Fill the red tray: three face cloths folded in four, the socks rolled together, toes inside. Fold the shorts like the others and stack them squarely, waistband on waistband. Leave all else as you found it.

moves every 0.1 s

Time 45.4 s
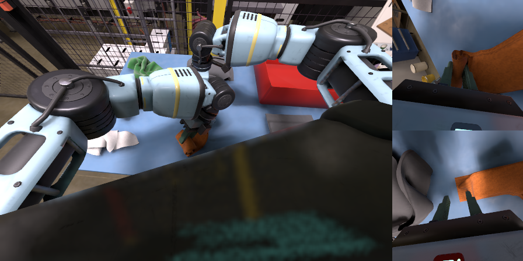C563 R508607357500600500497500400038e579544328 L490612302450580468567560544025e451545291 E483563

L504490503505499492500
L504491502505498492500
L503491502505499492504
L501493500506499491500
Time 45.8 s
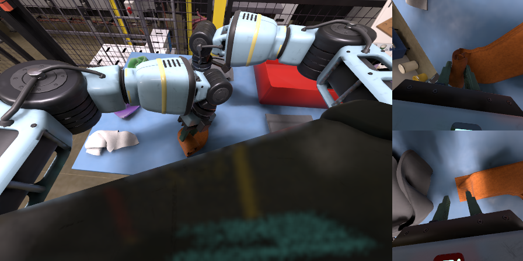C563 R508608357500600500497500400038e579544328 L492608303460588474573548549030e444541291 E483563

L498494499507499490503
L496494498507499489500
L496494498507498489500
L495497498507498489500
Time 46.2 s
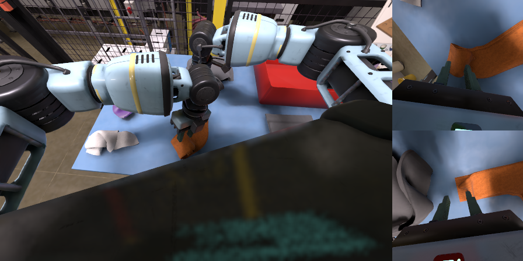C563 R508608357500600500497500400038e579544328 L491605302476596483578530555033e432539290 E483563

L494500497507499490505e472497494
L494501496507498490500
L494500496507498490503
L494500496507499490500
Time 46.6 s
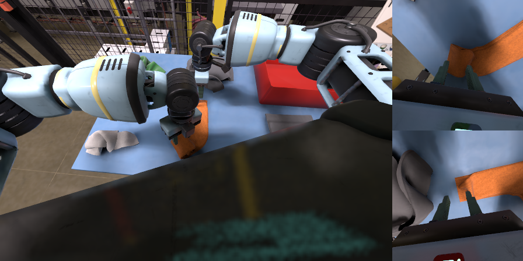C563 R508607357500600500497500400038e579544328 L488605301491599494580511559041e419538287 E483563

L494501496506499491500
L496501497503499495500
L499500499501499498500
hold
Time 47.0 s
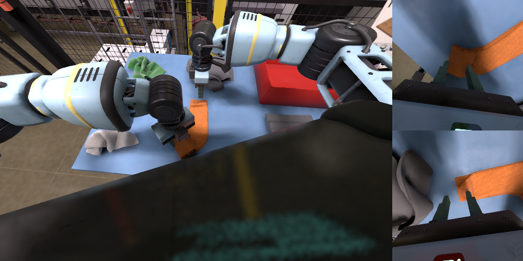C563 R508607357500600500497500400038e579544328 L487605300500600500580500560041e412539284 E483563

hold
R497497491500505500503 L484493503500504500500
R495494483500510500504 L468486505500507500500
R494493480500511500500 L462484505500507500500e469486483
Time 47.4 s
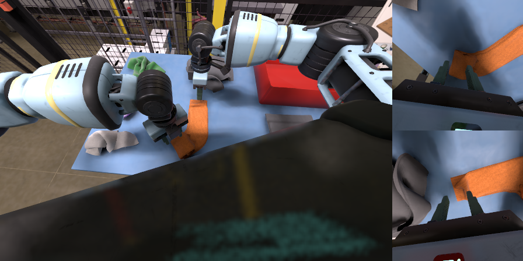C563 R507606353499600500489500401042e580543327 L480602301500600500583500556041e406538281 E483563

R495494479500511499503 L464485504500508500500
R495493479500511499500 L465484505500508501500
R495493480500511500500 L464483505500508501500
R495494480500511500500 L464484506500508500500
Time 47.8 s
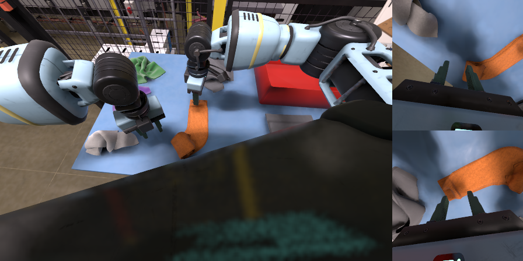C563 R505603344500600500473500404045e580542328 L464595303500600500589500546041e394533273 E483563

R495494480500512500505 L464484505500507500500
R494493480499512500500 L464484505500507500500
R493493479500511500500 L465485505500508500500e480490478
R490497476503511497500 L467488505500509501500
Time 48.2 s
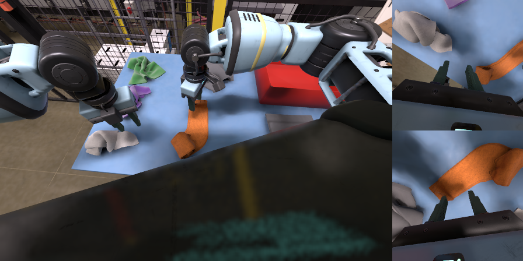C563 R502600335500600501456500410050e579541328 L448588305501600500594500535041e384529263 E483563

R487500472505511495503 L470491504500510501500
R485501471506511494500 L471493504500511500500
R485501471506512493500 L471493504500512500500
R485502470506512493500e464495500 L470493504501511500500
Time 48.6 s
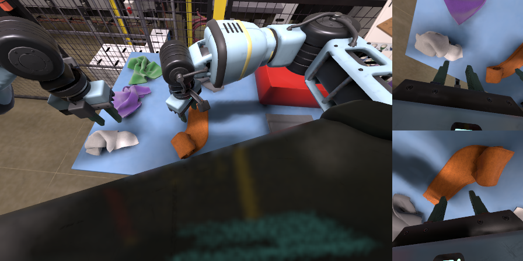C563 R496600322510599509441513420053e567541329 L435584306500600500598500518041e378528255 E483563

R486501470507512494503 L471494504501511500500
R486501471507512494500 L471494504500511501500
R485501471506511494500 L471493504500511501500
R485501471506511493500e457489491 L471493505500511500500
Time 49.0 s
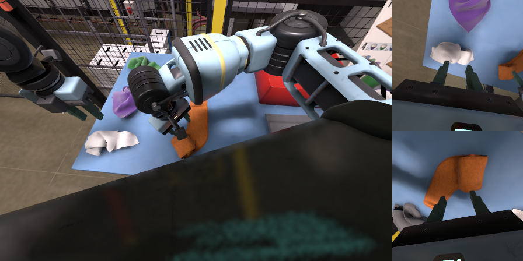C563 R489601309521597516430526434056e550540327 L422582308500600500600500501041e374529248 E483563

R486503472507511493500e456479488 L473494504500511500500
R490510479506508495500e463483487 L483496502
R494518488505505495500e475497490
R497522492504504495500
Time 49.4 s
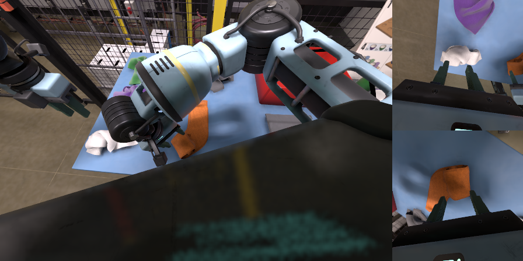C563 R485605300532592522425539446056e534534322 L415580309500600500600500492041e372529246 E483563

R498521493504503496500
R499517497503501498500
R502513501
R505511503 L500500500
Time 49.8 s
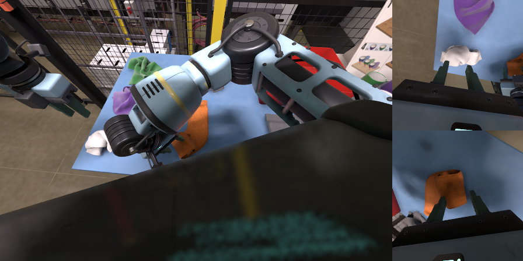C563 R485613299536590525426544450056e529539320 L415580309500600500600500492041e372529246 E483563

R505510503 L500500500500501500500
R502506502
R501502501500500500490
R501501501
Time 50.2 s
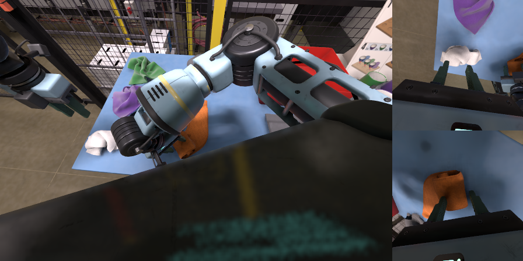C563 R486616300536590525426544450047e530540320 L415580309500600500600500491041e372529245 E483563

R502502501500500500488
R502503501
R502503501500500500490
R502502501500500500490
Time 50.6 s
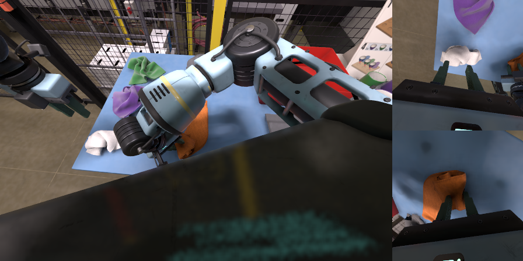C563 R487617300536590525426544450025e531541320 L415580309500600500600500491041e372529245 E483563

R502502501500500500490
R502502502500500500490
R502502502500500500492
R502502501500500500492
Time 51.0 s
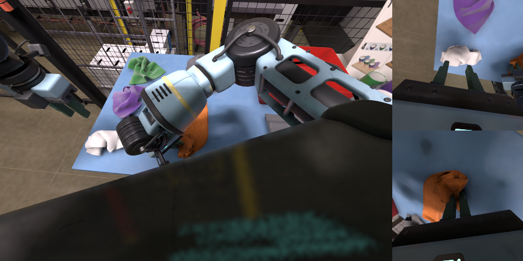C563 R488618301536590525426544450008e531541321 L415580309500600500600500491041e372529245 E483563

R502503501
hold
hold
hold
R501500501499500501500
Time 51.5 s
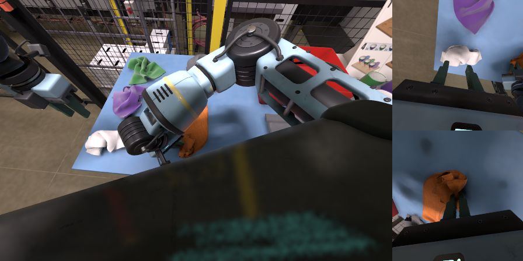C563 R488618301536590525426544450008e532541321 L415580309500600500600500491041e372529246 E483563

R502495501497500504500
R503489502494500508500
R503485502493500510500
R503485502493500510500
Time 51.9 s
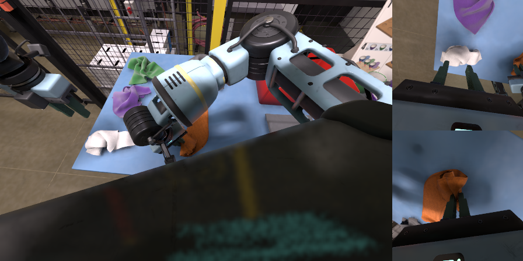C563 R489614302527595518422532447008e540539324 L415580309500600500600500491041e372529245 E483563

R504488503493499509500
R505490504493497509500
R505491504493496510500
R506492504493496510500
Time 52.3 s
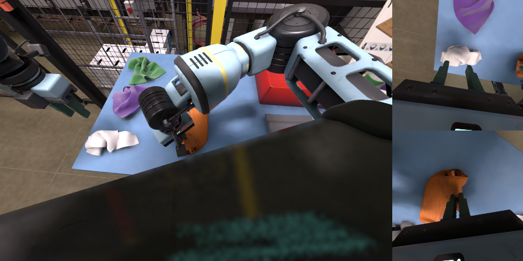C563 R491609303512599509420515441008e554538328 L415580309500600500600500491041e372529245 E483563

R506492504493496509500
R505492503493497508500
R503495502496498505500
hold
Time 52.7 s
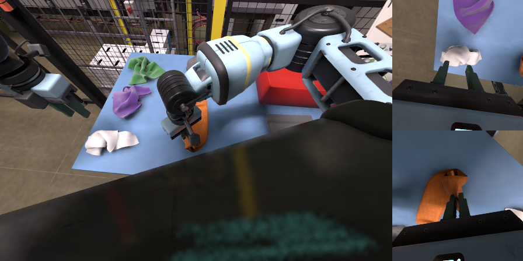C563 R493606304500600500423500437008e565538329 L415580309500600500600500491041e372529245 E483563

hold
hold
hold
hold
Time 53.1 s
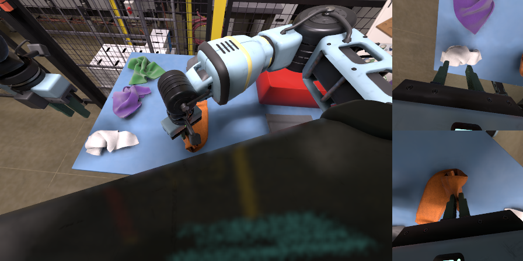C563 R493606304500600500423500437008e565538329 L415580309500600500600500491041e372529245 E483563

R501500502496499505500
R503500504492498509500
R505501505490497510500
R504501504491497510500e529508497
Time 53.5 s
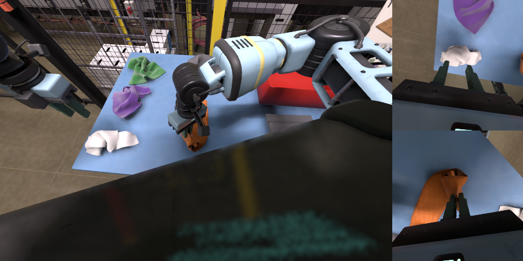C563 R494606306488599488426483435008e574542328 L415580309500600500600500491041e372529245 E483563

R503501504491497510500e527508496
R503500504491497510500
R504501504491497510500
R504501504490497511500
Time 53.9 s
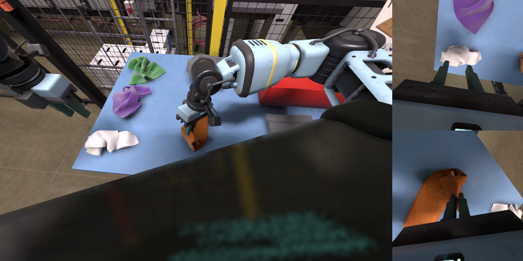C563 R496607308474593474433464435007e585546326 L415580309500600500600500491041e372529245 E483563

R504501504490497511500
R504501505491497510500
R505504506490496510500
R506507507488495510500
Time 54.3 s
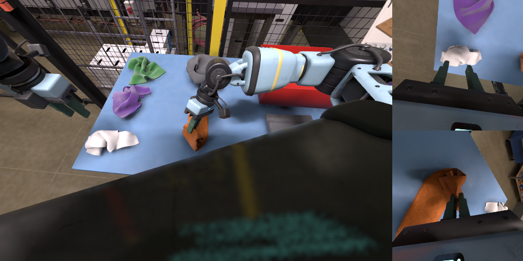C563 R498608310462583459444444439007e594552323 L415580309500600500600500491041e372529245 E483563

R507508508488494511500
R506508508489494510500
R504509505493497506500
R501510501
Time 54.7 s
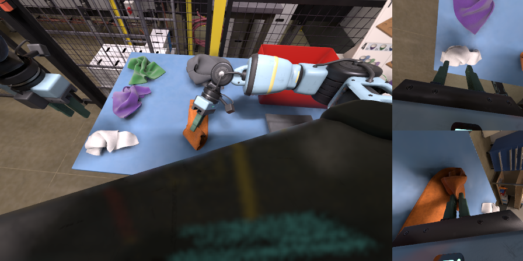C563 R500612313456572446455430444007e597559320 L415580309500600500600500491041e372529245 E483563

R500510500
R500509500
R500506501
hold
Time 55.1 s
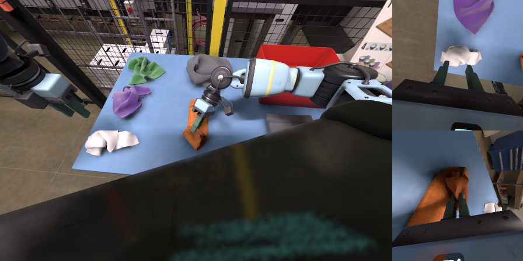C563 R500615313456572446455430444007e597561319 L415580309500600500600500491041e372529245 E483563

hold
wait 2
R500499500500500500503
R501498501500500500513
hold
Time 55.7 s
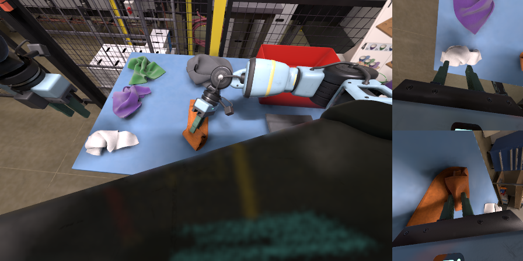C563 R501615313456572446455430444020e597561319 L415580309500600500600500491041e372529245 E483563

R501498502
R503496504
R506494507
R507494508
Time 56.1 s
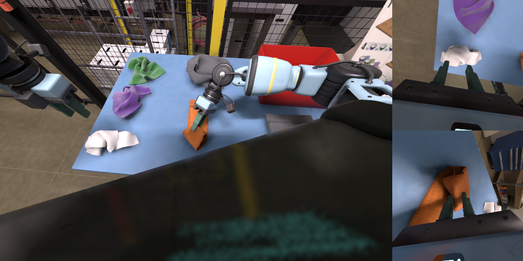C563 R502613315456572446455431444020e598560319 L415580309500600500600500491041e372529245 E483563

R506494508500500500503
R506494508
R506493507501500500500
R503493504505500496500
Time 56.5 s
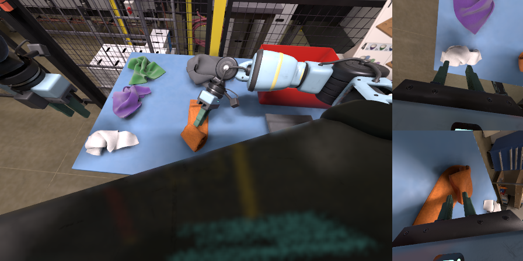C563 R505610318456572447455431444023e600558319 L415580309500600500600500491041e372529245 E483563

R499493500509500492505e496483507
R497492497511500491500e494481508
R498492497511500491500e493482507
R499492497511500491500
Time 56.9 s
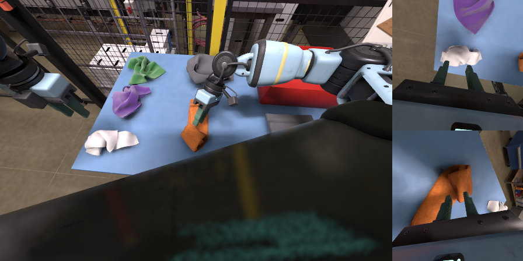C563 R504606318466584459447446435028e597550322 L415580309500600500600500491041e372528245 E483563

R498493497511500491506
R496496495511499491500
R495498493512499490504
R494500492512500490500
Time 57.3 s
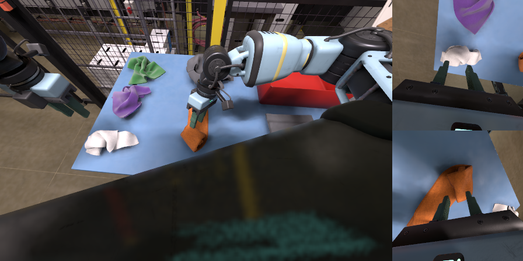C563 R503604315479594474441467426038e591544325 L415580309500600500600500491041e372528245 E483563

R493500492512500491504
R493500491511500491500
R493500491511500490504
R493500492512500490500
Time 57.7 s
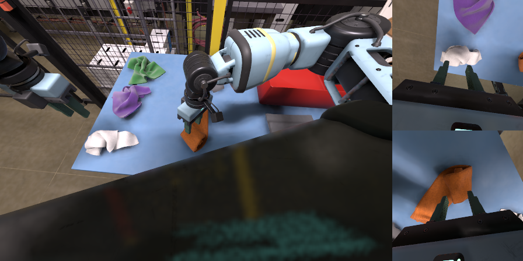C563 R500604312493599491438489423046e579539328 L415580309500600500600500491041e372528245 E483563

R494500492512500491504
R494500492511500491500
R494500492511500491500
R496500495507500494500
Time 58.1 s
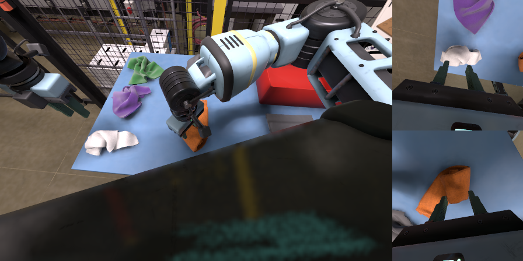C563 R497604308507599509438511423050e564535329 L415580309500600500600500491041e372528245 E483563

hold
hold
R500500500
R499501499500500500500
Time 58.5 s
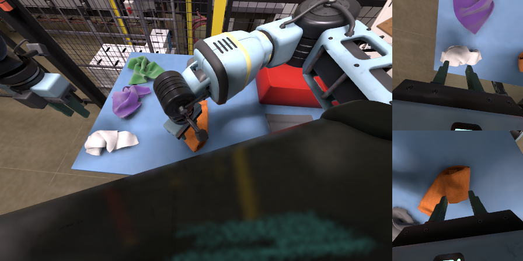C563 R497604308509599511438514423050e562535329 L415580309500600500600500491041e372528245 E483563

R499503497503503497500
R499506496507505493503
R499507496508506492500
R499507495508506492500
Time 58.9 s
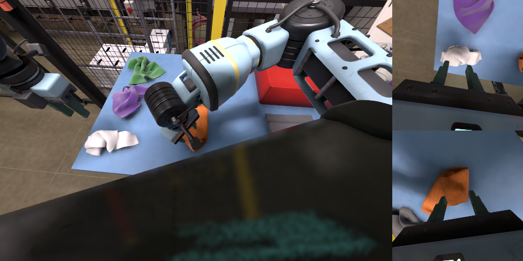C563 R496606306518597518435525429053e555535328 L415580309500600500600500491041e372528245 E483563

R499507495508506492500
R499507495508506492503
R499507495508506492500
R499508496508506493500
